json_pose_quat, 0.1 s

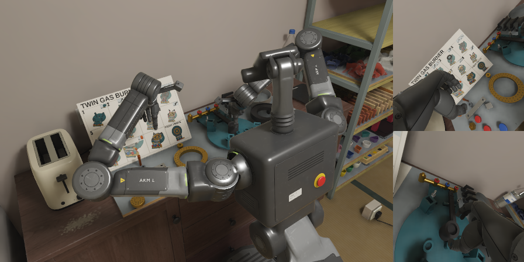R 446 -133 102, 7 -2 -100, 89 -44 7, 59, tips 15 10 124, 24 83 125, 6 84 125, -10 41 65, -21 40 58. L 420 250 258, 0 0 -100, -97 25 0, 39, tips 15 -20 124, 21 -74 125, 4 -74 125, -12 -75 122, -27 -77 109. Base. Camera -426 557 847, 71 -40 -59, -53 -85 -5
{"right": {"position": [0.446, -0.133, 0.102], "rotation": [0.025, 0.849, 0.527, 0.024], "gripper": 0.059, "thumb": [0.015, 0.010, 0.124], "index": [0.024, 0.083, 0.125], "middle": [0.006, 0.084, 0.125], "ring": [-0.010, 0.041, 0.065], "little": [-0.021, 0.040, 0.058]}, "left": {"position": [0.420, 0.250, 0.258], "rotation": [0.000, 0.611, -0.792, 0.002], "gripper": 0.039, "thumb": [0.015, -0.020, 0.124], "index": [0.021, -0.074, 0.125], "middle": [0.004, -0.074, 0.125], "ring": [-0.012, -0.075, 0.122], "little": [-0.027, -0.077, 0.109]}, "base": [0.000, 0.000, 0.000]}

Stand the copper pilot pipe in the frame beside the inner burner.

{"right": {"index": [0.024, 0.084, 0.125], "little": [-0.022, 0.040, 0.059]}, "left": {"position": [0.420, 0.250, 0.259], "gripper": 0.060, "thumb": [0.015, -0.006, 0.126], "index": [0.022, -0.089, 0.127], "middle": [0.005, -0.085, 0.127], "ring": [-0.012, -0.062, 0.114], "little": [-0.026, -0.068, 0.108]}}
